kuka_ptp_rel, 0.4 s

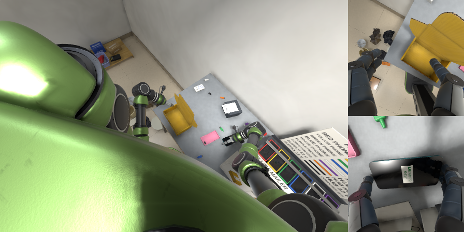R joints 13 19 47 16 -102 23, 467 -278 832, 1 -1 -100, 79 -61 1, 126, tips 0 -81 142, 12 79 144, -12 79 144. L joints 32 -18 122 47 -104 61, 399 289 1054, 42 0 -91, -1 -100 0, 104, tips 0 61 146, 12 -60 147, -12 -60 146. Torso joints 835. Base. Head 30 69. Camera 81 28 1815, 31 18 -93, 50 -86 0

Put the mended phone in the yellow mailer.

R: PTP_REL {A1 0.00, A2 0.04, A3 -0.07, A4 0.00, A5 0.02, A6 -0.01}
R: GRIP(121.9)
R: SET_thumb({thumb_x 0.0, thumb_y 6.3, thumb_z 2.0})
R: SET_index({index_x 0.0, index_y -0.2, index_z -0.4})
R: SET_middle({middle_x 0.0, middle_y -6.2, middle_z 1.6})
L: GRIP(104.2)
